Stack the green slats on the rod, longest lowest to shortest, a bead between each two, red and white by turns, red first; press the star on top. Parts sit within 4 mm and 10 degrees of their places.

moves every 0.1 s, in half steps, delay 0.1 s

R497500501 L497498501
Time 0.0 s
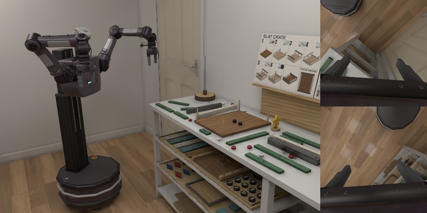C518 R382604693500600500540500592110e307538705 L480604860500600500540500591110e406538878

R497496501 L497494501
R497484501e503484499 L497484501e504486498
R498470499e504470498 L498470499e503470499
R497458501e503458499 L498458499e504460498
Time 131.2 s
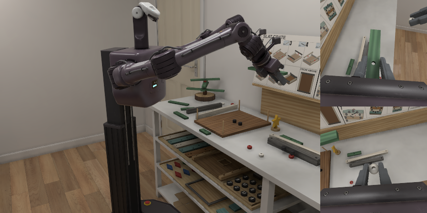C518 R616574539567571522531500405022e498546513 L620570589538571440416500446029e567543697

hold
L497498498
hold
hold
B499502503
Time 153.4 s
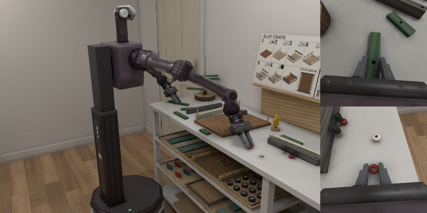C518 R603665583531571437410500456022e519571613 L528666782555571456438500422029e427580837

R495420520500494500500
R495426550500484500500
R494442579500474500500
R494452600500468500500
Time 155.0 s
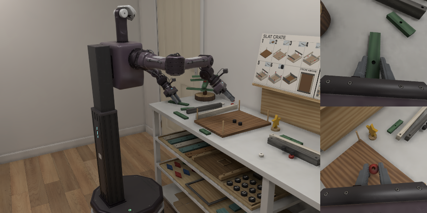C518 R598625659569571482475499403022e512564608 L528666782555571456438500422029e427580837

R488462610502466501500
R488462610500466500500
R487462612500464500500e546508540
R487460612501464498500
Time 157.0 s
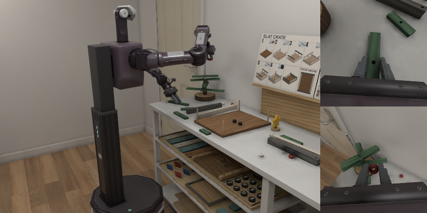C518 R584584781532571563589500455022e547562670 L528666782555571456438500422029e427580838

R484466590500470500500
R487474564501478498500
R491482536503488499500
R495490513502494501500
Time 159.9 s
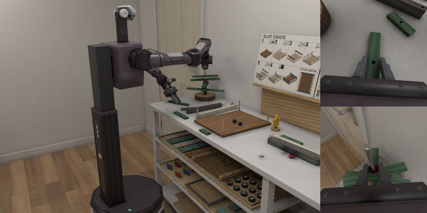C518 R581610811514571569598500479022e544569693 L528666783555571456438500422029e427580838

R498528496
R499514497
R499508497500500500523
R498504499
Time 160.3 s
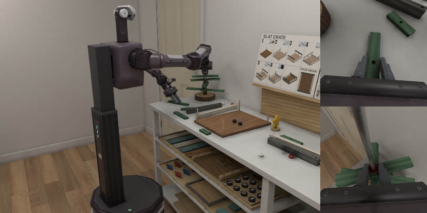C518 R581618810515571569598500479021e544574692 L528666782555571456438500422029e427580838

R498502499
hold
hold
hold
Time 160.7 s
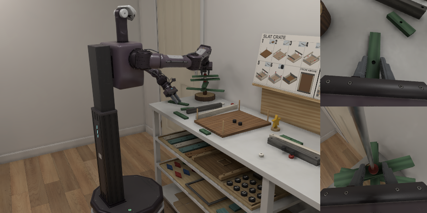C518 R581619811515571569598500479044e544574693 L528666783555571456438500422029e427580838

hold
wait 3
R498498495
R497498494
hold
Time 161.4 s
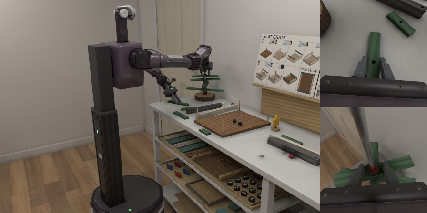C518 R581619810515571569598500479044e544574692 L528666783555571456438500422029e427580838

hold
hold
R498492487 L499484497
R493482475 L499466497
R490464457 L500440500500498500500
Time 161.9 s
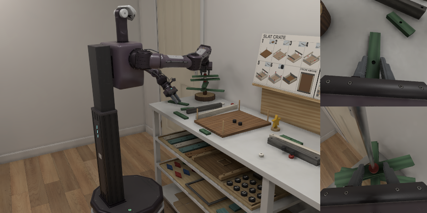C518 R581618809515571569598500479044e544574691 L528665782555571456438500422029e427580838

R487456442500502500500 L503416499
R494466434500504500500 L512400502500496500500
R503488433500508500500 L521396507500492500500e502452504
R518524436500516500500 L528398511500488500500e510454503
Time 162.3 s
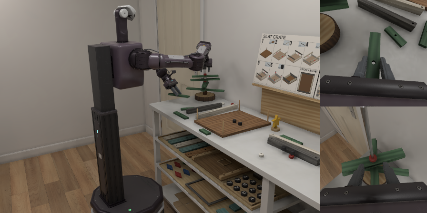C518 R579611798516571569597500477044e546573680 L529648783556570457439500421029e424573839

R531552442500522500500 L530398512502488501500
R538570446500524500500 L530398512500488500500
R540572445500526500500 L530396512500488500500
R539574444500528500500 L530396512500488500500
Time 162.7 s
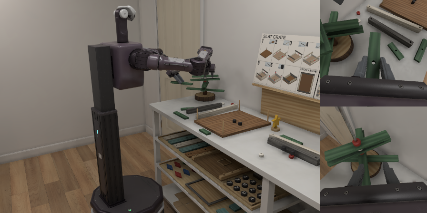C518 R586620786526571566593500463044e546578668 L536625786560571462447500415029e424563839

R537574443500526500500 L530394512500488500500
R540576442500526500500 L529396514500486500500
R540574442501526498500 L532398513500486500500e529450485
R537568447501526498500 L539402517500486500500
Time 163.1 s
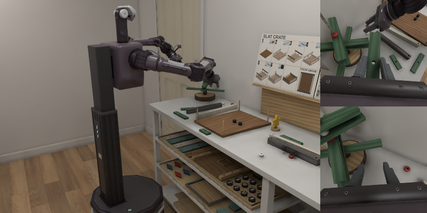C518 R595637773539571559584500445044e544585660 L543602789563571468455500411029e428555838

R531560453500522500500 L549406523502482501500
R521544466500516500500 L562420528502478501500
R512526479498510499500 L577436534501474498500
R503510490 L582458537501474498500
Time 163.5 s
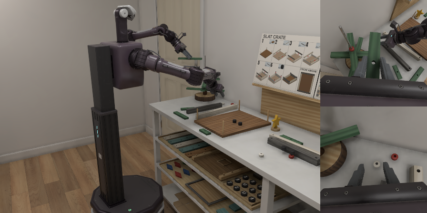C518 R602650763548571552573500432044e542589656 L554582794566571477468500405029e437544833

R499500497 L578476537501474498500
R498498499 L558490528501480498500
L535496520501488498500
L513498510501494498500
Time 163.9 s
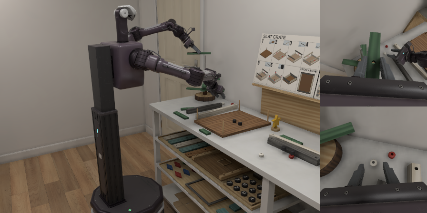C518 R603652762549571551572500431044e542590656 L571576802569571489485500401029e450540824

L501500503
hold
hold
hold
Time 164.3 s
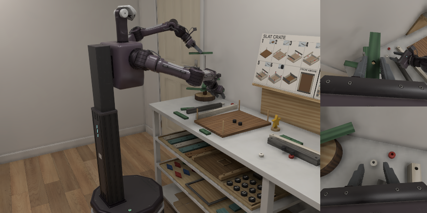C518 R603652762549571551572500431044e542590656 L573576803570571491488500401029e451540823

hold
R497498501
R496498502
hold
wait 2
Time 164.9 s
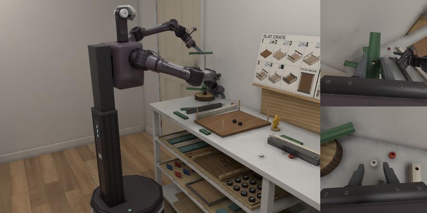C518 R603652763549571551572500431044e542590656 L573576803570571491488500401029e451540823

R502504504 L504500505
R508512509 L514502512
R516524521 L527506522
R522536526 L535508527
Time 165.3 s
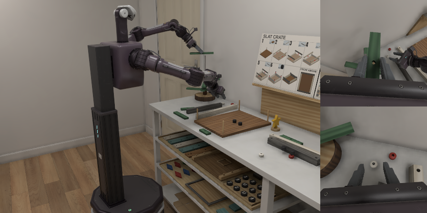C518 R604654764549571551572500431044e542590658 L576577805570571491487500401029e453540822

R518542524 L531508522
R513540517 L520504514
R505530507 L506504506
R497520501501500498460 L496508502
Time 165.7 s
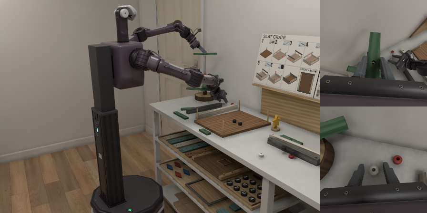C518 R609664769549571551572500431044e542594666 L582579809570571491487500401029e458541818

R497508498501500498460 L494512499
R497500501500500500460 L496516500
R497498501500500500460 L497524501
L497534501
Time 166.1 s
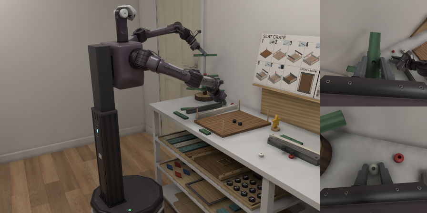C518 R609666769549571551572500431022e541595667 L582582809570571491488500401029e458542819

R498498499 L496536500
L496540500
L496562500
L496586500
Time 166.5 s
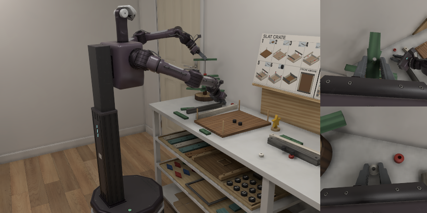C518 R609666769549571551572500431021e541595667 L582591809570571491488500401029e458546821

L497590501
L496580500
L497556498
L497534498
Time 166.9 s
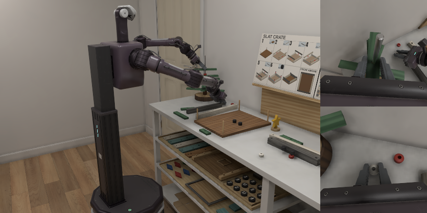C518 R609666769549571551572500431021e541595667 L582610809570571491488500401029e458555823

L497516498
L496508500500500500515
L497504501
L497504501
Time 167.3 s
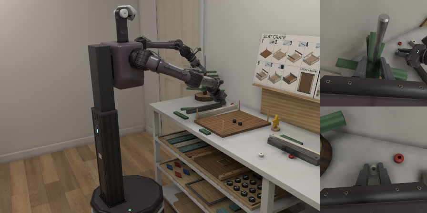C518 R609666769549571551572500431021e541595667 L582614809570571491488500401029e458558824

hold
hold
hold
L497498498
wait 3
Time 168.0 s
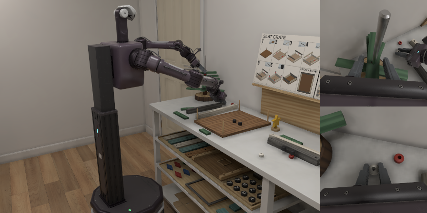C518 R609666769549571551572500431021e541595667 L582614809570571491488500401044e458559824

R498486499 L487490502
R497468501 L475480504
R496438502 L453464506e468476521
R494416503500498500500 L436454503e452472528
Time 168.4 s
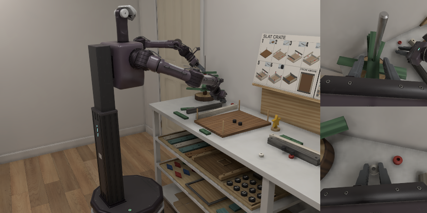C518 R609661769549571551572500431021e542594667 L579612809570571491488500401044e456558825

R487402506500494500500 L432460489500506500500e453484526
R485396514500488500500 L436478471500510500500
R481398521500484500500 L445506443500518500500
R480398523500484500500 L452528422500524500500
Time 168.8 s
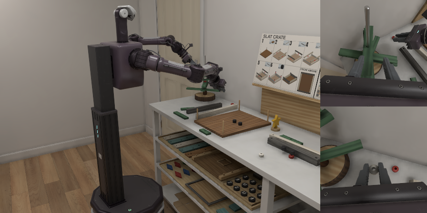C518 R606640771546570554577499436021e544587664 L565605805570570488482500402044e444553832

R477398524499482502500 L455540413499526502500
R477398524499482502500 L455540410499526502500
R476398523500482500500 L455540410500526500500
R476398523500480500500 L455540410498528499500
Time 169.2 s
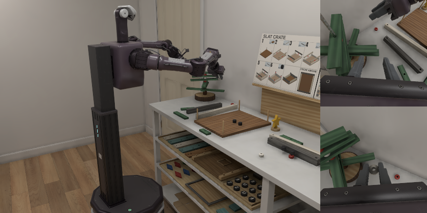C518 R602618777538571560584500447021e546578666 L555614786566571474464500407044e441557834

R476396523500480500500 L455538410498528499500
R476398523500482500500 L454538412500526500500e511512497
R473400528500482500500 L453540409500526500500
R468404532500484500500 L453540409500528500500
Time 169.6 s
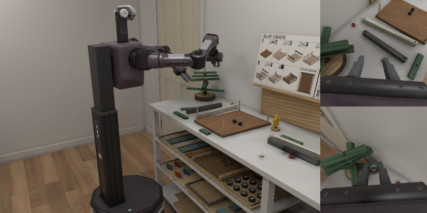C518 R597595782529571565591500459021e547568671 L546622766560571462445500416044e442561834

R457416544500486500500 L454540412500528500500
R447430557500488500500 L453538413500526500500
R442454566500492500500 L454540412500526500500
R443474564500496500500 L454542414500526500500
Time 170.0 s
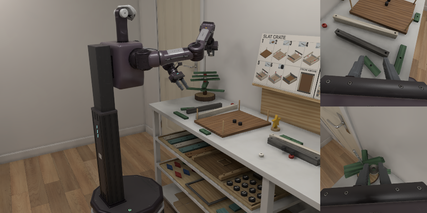C518 R588579793522571567595500469021e546558681 L536632747550571450429500429044e446565832

R457490547500498500500 L453546416498528499500e537522475
R474496526 L456554420500526500500e538524473
R487498511 L463558428500524500500
L469556441500522500500
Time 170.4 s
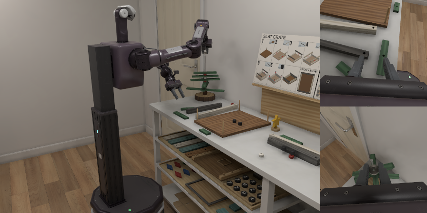C518 R580577802521571567595500470021e544555690 L527643729539571441417500445044e454570827

L476544461500516500500
R497500498 L485526478500510500500
L492512491
hold
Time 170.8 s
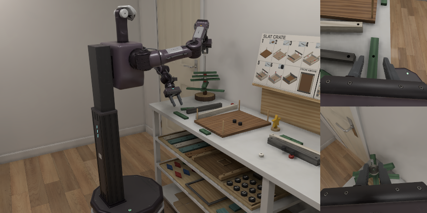C518 R580577802521571567595500470021e544555690 L523652721533571438411500454044e459576822

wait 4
R497498498 L500498500
hold
hold
R497500498
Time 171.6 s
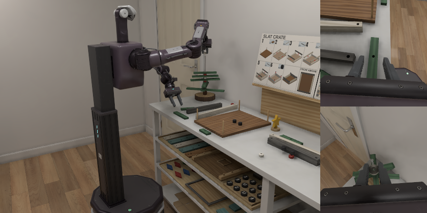C518 R580577802521571567595500470021e544555690 L523652721533571437411500454044e459576822

hold
L498500499
R497500505 L501506494500502500500
R500502516503500499500 L503512486
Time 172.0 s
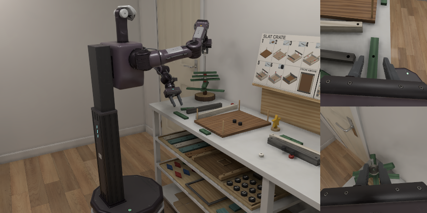C518 R580577802521571567595500470021e544555690 L523652721533571437411500454044e459576822

R502504529505500498500 L509524475
R505508535508500498500 L515536469
R503506531506500497500 L512544470
R501504519504500498500 L507544479
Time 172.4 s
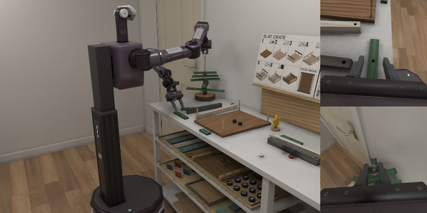C518 R581579809522568570595500470021e543556694 L526658715532571437411500455044e464580818

R497504510 L504534489
R496508502 L500522496498500499460
R497512498 L498512499500500500460
R497520498 L497502501500500500460
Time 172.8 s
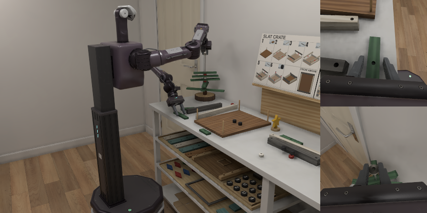C518 R581580811522567571596500470021e543557695 L527666713532571437411500455044e466585814

R497538498
R497556498 L497498501500500500460
R498576499 L498498499500500500470
R497584498
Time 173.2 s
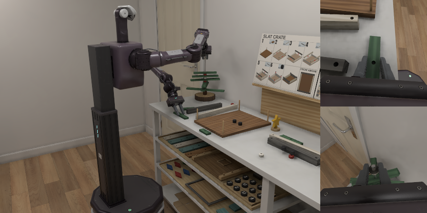C518 R581590811522567571596500470021e544562693 L527666713532571437411500455029e466585814

R497582498
R497572498
R497552498 L497500501
R497530498
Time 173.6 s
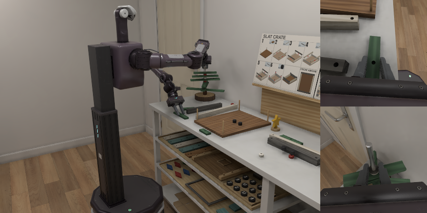C518 R581608811522567571596500470021e544571690 L527665713532571437411500455029e466585814

R497514498
R497510498500500500523
R498506499
R498504499
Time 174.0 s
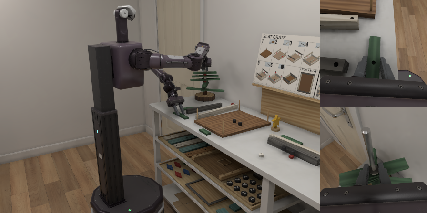C518 R581611811522567571596500470021e544574690 L527666713532571437411500455029e466585814

hold
hold
R496498500
hold
